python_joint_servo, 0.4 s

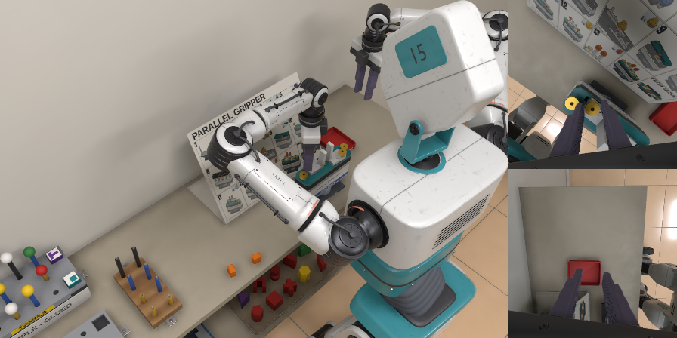R joints 133 45 -126 95 -61 85 134, 470 -270 1060, 0 1 -100, -100 8 0, 35. L joints 112 20 -100 105 110 -80 133, 387 26 1003, 0 -4 -100, 78 -63 2, 30. Torso joints 360. Base. Camera -320 747 2070, 54 -40 -74, -60 -80 0
right.servo_j([2.322, 0.784, -2.201, 1.654, -1.061, 1.486, 2.332])
right.gripper.move(0.035)
left.servo_j([1.961, 0.345, -1.753, 1.837, 1.919, -1.402, 2.325])
left.gripper.move(0.030)
torso.move(0.360)
base.move(0.000, 0.000, 0.000)

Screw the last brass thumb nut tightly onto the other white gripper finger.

left.servo_j([2.015, 0.308, -1.813, 1.819, 1.959, -1.376, 2.831])
